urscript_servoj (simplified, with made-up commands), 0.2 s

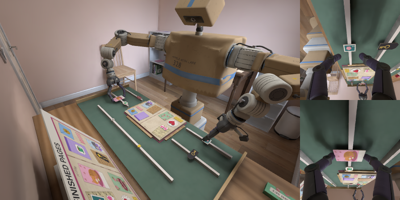R joints 104 56 -120 96 -52 24 -46, 399 -310 35, 0 42 -91, -100 1 1, 73, tips 0 -47 146, 0 43 146. L joints 102 74 -106 126 -63 14 -37, 291 297 66, -1 -42 -91, 100 -2 0, 46, tips 0 32 146, 0 -31 147. Torso joints 448. Base. Camera 798 448 524, -58 -63 -52, -74 67 2
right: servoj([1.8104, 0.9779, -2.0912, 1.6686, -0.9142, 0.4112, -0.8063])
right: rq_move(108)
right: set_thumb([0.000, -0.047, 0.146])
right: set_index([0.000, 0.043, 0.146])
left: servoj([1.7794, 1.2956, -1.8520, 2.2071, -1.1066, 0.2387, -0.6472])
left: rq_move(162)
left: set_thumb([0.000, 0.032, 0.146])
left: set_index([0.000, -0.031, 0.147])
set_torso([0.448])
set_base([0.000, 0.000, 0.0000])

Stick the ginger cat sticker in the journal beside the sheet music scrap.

right: servoj([1.8280, 0.9723, -2.1223, 1.6704, -0.8940, 0.4182, -0.7985])
right: rq_move(138)
right: set_thumb([0.000, -0.044, 0.146])
right: set_index([0.000, 0.039, 0.146])
left: servoj([1.7707, 1.2934, -1.8568, 2.2030, -1.0988, 0.2315, -0.6525])
left: set_index([0.000, -0.030, 0.147])
set_torso([0.451])
